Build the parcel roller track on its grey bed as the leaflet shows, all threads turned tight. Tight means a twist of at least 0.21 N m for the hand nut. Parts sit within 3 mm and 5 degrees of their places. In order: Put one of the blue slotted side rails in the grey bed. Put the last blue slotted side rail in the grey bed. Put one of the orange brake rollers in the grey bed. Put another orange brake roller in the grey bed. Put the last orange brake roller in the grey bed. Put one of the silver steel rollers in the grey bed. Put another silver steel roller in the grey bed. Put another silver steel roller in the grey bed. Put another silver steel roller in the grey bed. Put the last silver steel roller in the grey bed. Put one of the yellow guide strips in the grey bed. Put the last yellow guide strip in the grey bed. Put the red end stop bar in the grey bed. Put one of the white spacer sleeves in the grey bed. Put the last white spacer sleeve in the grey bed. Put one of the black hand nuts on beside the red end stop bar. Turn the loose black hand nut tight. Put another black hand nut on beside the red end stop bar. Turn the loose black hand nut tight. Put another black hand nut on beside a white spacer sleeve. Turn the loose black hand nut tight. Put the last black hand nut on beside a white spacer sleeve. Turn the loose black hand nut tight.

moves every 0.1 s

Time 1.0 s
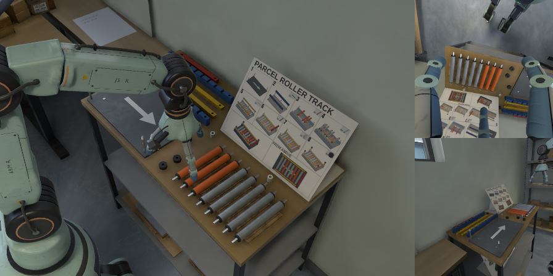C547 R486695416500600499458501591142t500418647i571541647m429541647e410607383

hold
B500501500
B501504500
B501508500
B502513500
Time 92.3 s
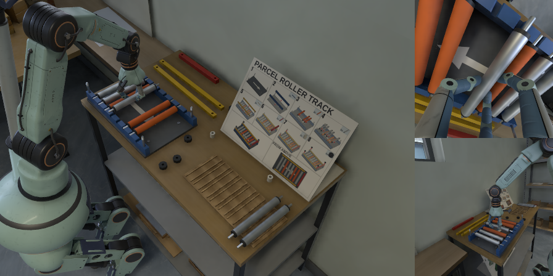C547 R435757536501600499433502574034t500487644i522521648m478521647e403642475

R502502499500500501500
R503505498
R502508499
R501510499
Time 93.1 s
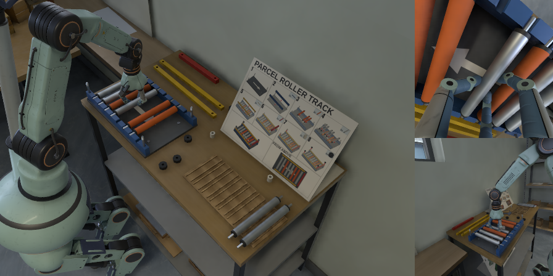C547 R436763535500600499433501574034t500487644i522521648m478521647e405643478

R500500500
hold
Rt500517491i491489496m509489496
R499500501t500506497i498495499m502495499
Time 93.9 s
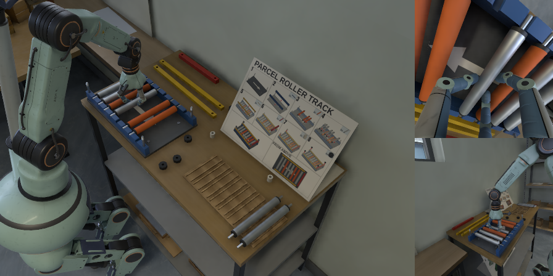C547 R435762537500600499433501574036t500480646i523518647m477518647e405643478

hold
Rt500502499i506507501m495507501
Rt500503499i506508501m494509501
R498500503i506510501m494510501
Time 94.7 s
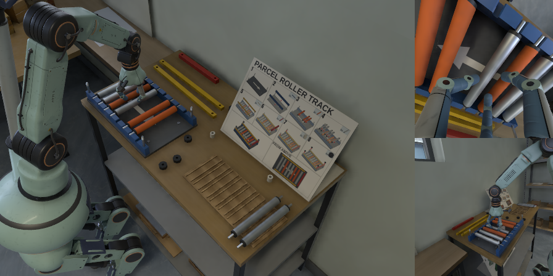C547 R436756535500600499433501574051t500482644i530529648m470529648e403642475

R528477468t500493501i498495500m502496500
R537481457500501500500t500491502i494488499m506488500
R541487453t500492502i494487498m506487499
R543491451i496491499m504490499
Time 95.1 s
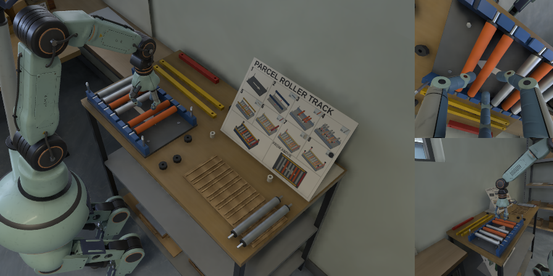C547 R452748516500600500434500575043t500474646i526518647m474518647e401639466

R544494450t500498501i498495499
R544496450i499497500
R544497449
R544498449
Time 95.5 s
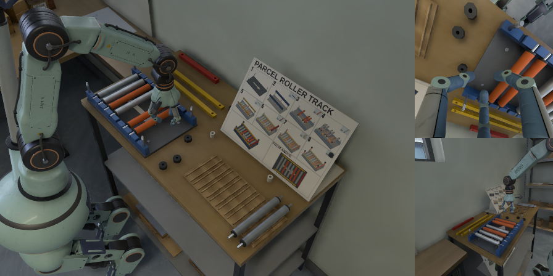C547 R471746495499600500434500575040t500472647i524514647m475515647e403639463

R544500449499501499500
R544501450
R544502450
R544502450
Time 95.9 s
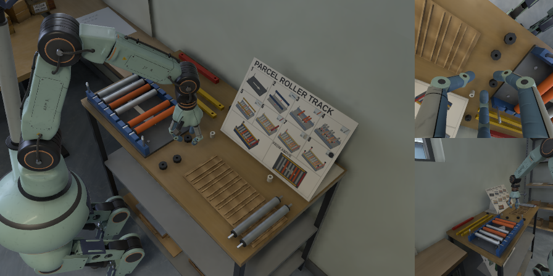C547 R489746473499600500434500576040t500472647i524514647m475515647e412642462

R544503449
R544504449
R544505450
R544506450499501499500
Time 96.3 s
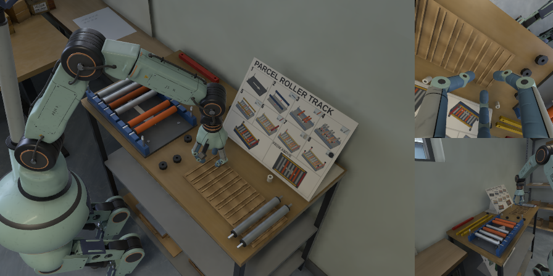C547 R508748451499600500435500576040t500472647i524514647m475515647e427649457

R544507449
R543508449
R543509450
R543509451
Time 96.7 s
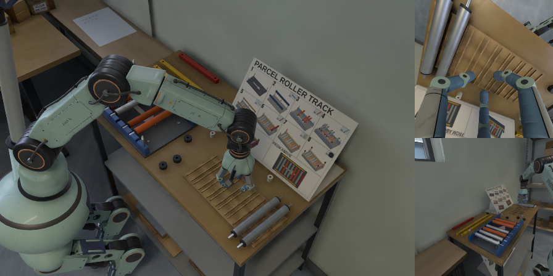C547 R527751429499600499435500576040t500472647i524514647m475515647e443662448

R543511452
R542514453
R535515460
R527516469
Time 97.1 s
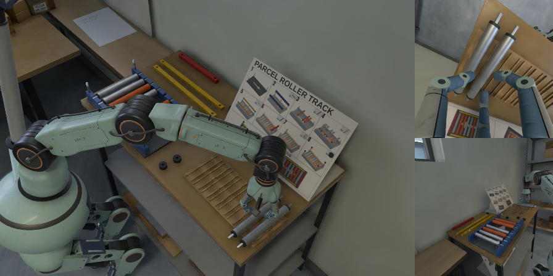C547 R543756410499600499435500576040t500472647i524514647m475515647e458685435

R516515482
R506513493
R501507499
hold
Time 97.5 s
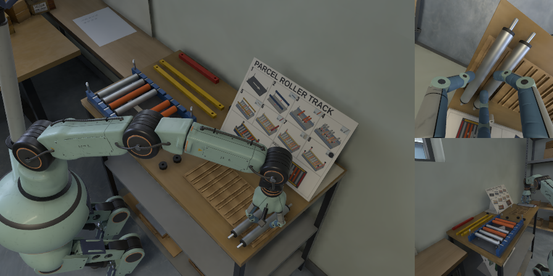C547 R545760407500600499435501576040t500472647i524514647m475515647e462695432

hold
hold
hold
R500504501
R500508501
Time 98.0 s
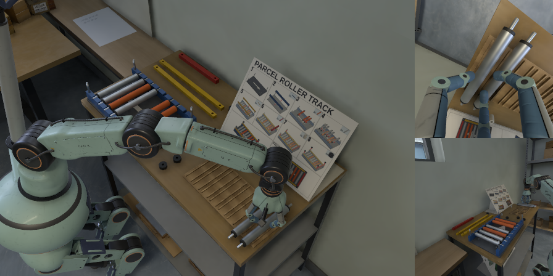C547 R545761407500600499435501576040t500472647i524514647m475515647e462694432

R499513501
R500515500
R500513500
R500510500
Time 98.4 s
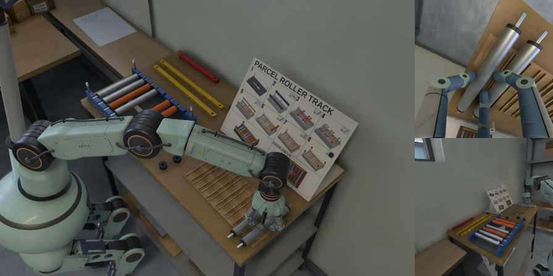C547 R545767407500600499435501576039t500472647i524514647m476514647e462695432

hold
R499503501i500501500
hold
Ri500502500
Rt500511500i498501500m502501500
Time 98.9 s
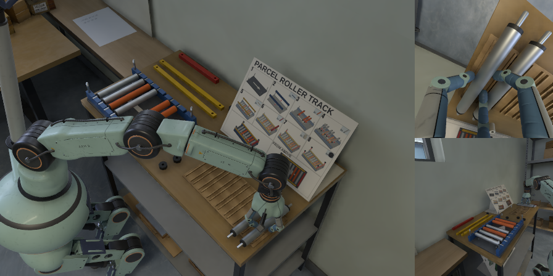C547 R545767407500600499435501576038t500472647i524513646m476512646e462695432

Rt500516498m503502501
Rt500520494i497502500m504503501
Rt500522491i496500500m504501500
Ri497496500m504497500
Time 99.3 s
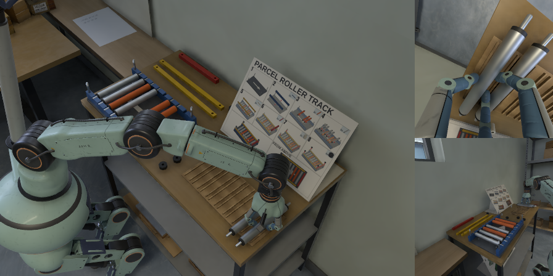C547 R545767407500600499435501576034t500482647i523518647m478518648e462695432

Ri497490499m502491498
Ri498484498m501485497
Ri496483496m501484496
hold
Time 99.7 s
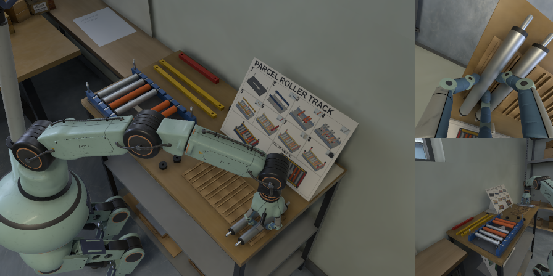C547 R545767408500600499435501576034t500483647i522518648m478518647e462695432

R500503500
Ri501493498m499493499
Ri502489497m499489498
Ri502486496m499486497
R500501500i499485496m501485497
R500495500i497484496m502484496
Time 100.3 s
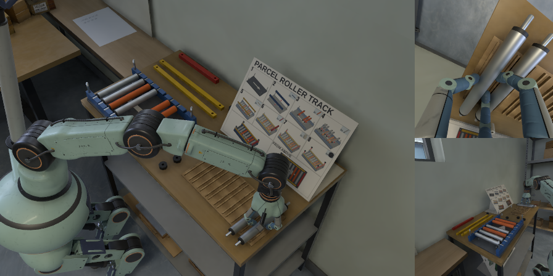C547 R545767408500600499435501576034t500482647i523518646m477518647e462695432

R499488502i495482496m504483495
R492476509
R482469520
R471468533
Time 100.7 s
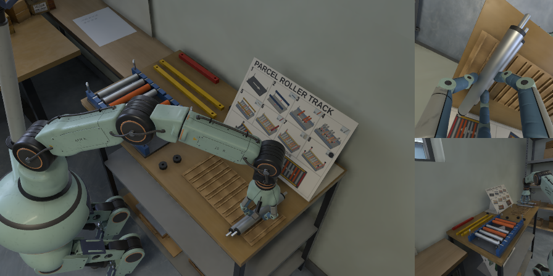C547 R540757413500600499435501576033t500480648i522515646m478515646e459685435

R463473543
R458478548
R457482549
R457485550
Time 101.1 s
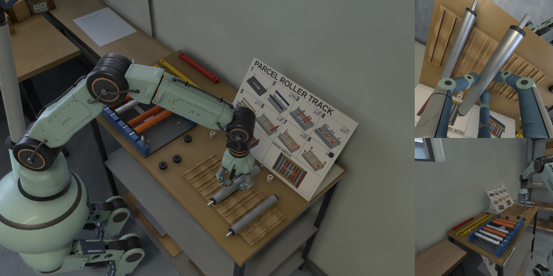C547 R522749434501600498435502576033t500480648i522515646m478515646e443661448

R457488550500499501500
R456490551
R457491550
R457492550
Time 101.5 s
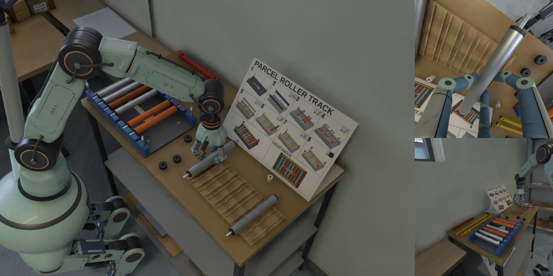C547 R504745456501600498435502576033t500480648i522515646m478515646e425648458

R457493551
R456494551
R457496551501499501500
R457497551
